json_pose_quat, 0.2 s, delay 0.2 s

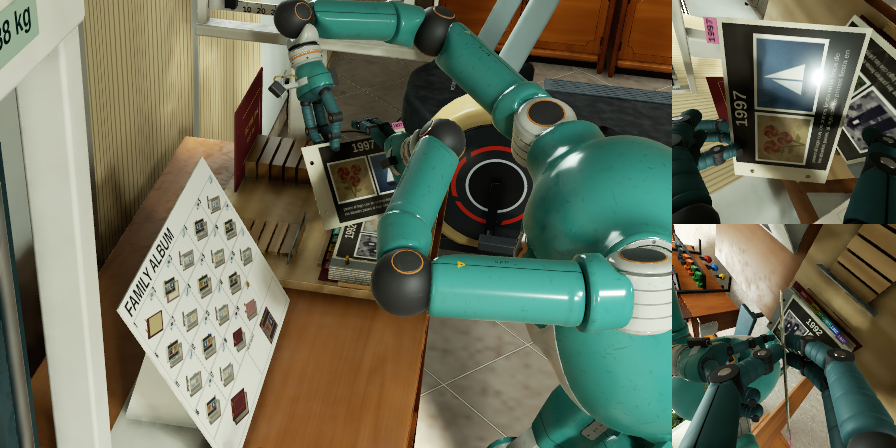R 445 -290 211, -25 59 -76, 30 -70 -65, 0, tips 0 -8 144, 12 7 146, -12 7 146. L 373 -246 176, 30 -71 -64, -25 59 -77, 126, tips 0 91 134, 12 -90 136, -12 -90 136. Base. Camera 691 1389 1104, -13 -84 -53, -99 12 5
{"right": {"position": [0.445, -0.290, 0.211], "rotation": [0.337, -0.920, -0.187, 0.070], "gripper": 0.000, "thumb": [0.000, -0.008, 0.144], "index": [0.012, 0.007, 0.146], "middle": [-0.012, 0.007, 0.146]}, "left": {"position": [0.373, -0.246, 0.176], "rotation": [0.084, -0.179, 0.886, -0.418], "gripper": 0.126, "thumb": [0.000, 0.091, 0.134], "index": [0.012, -0.090, 0.136], "middle": [-0.012, -0.090, 0.136]}, "base": [0.000, 0.000, 0.000]}

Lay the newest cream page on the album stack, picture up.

{"right": {"thumb": [0.000, 0.011, 0.133], "index": [0.012, -0.008, 0.138], "middle": [-0.012, -0.010, 0.137]}, "left": {"position": [0.378, -0.254, 0.168], "rotation": [0.091, -0.171, 0.894, -0.405], "thumb": [0.000, 0.091, 0.135], "index": [0.012, -0.091, 0.136]}}
